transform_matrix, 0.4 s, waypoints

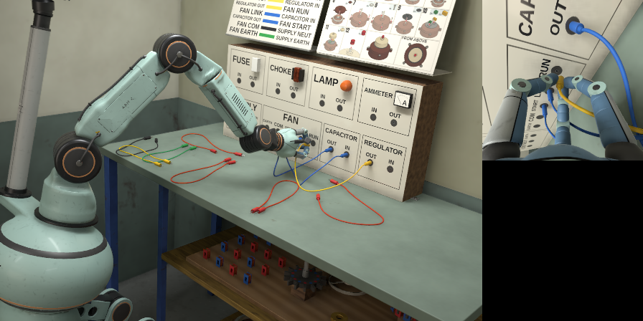R 674 -198 85, 97 2 -26, -26 18 -95, 5, tips 0 -16 146, 6 6 145, -6 5 144. Base. Camera -693 -1259 630, 67 66 -34, 72 -69 7
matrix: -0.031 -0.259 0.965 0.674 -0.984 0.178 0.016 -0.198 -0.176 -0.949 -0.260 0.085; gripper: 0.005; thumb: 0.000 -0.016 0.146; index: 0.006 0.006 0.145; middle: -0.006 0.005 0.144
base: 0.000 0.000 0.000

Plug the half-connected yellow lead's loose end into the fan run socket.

matrix: -0.063 0.007 0.998 0.672 -0.992 0.112 -0.063 -0.200 -0.113 -0.994 0.000 0.083; gripper: 0.000; thumb: 0.000 -0.004 0.142; index: -0.003 -0.002 0.139; middle: 0.004 -0.002 0.138
